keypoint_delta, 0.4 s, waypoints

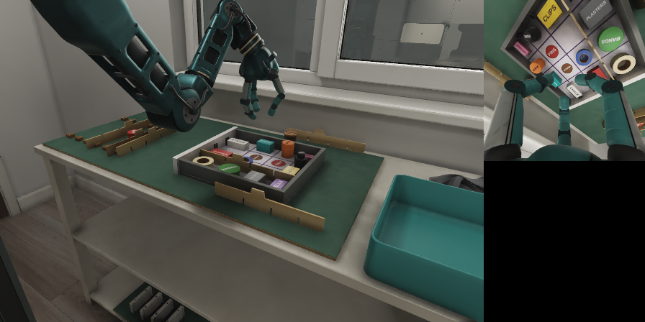R 52 231 794, 8 99 11, -97 5 23, 41, tips 0 -29 153, 25 14 152, -25 14 153. Base. Camera 407, 0 43 90, 100 -1 0

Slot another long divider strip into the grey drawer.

R492505509490500505510499497t500507500i494497500m507496500
